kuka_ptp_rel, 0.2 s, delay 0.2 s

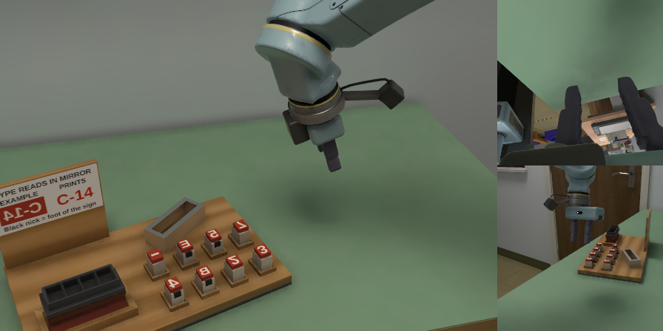R joints 27 39 2 91 -41 72 -55, 511 -283 969, -26 -20 -94, 37 -92 9, 35. Torso joints 523. Base. Camera 519 396 1397, 13 -83 -55, -99 -15 0

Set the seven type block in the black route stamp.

PTP_REL {A1 -3.91, A2 8.46, A3 -1.44, A4 -11.70, A5 -4.59, A6 8.93, A7 -7.28}
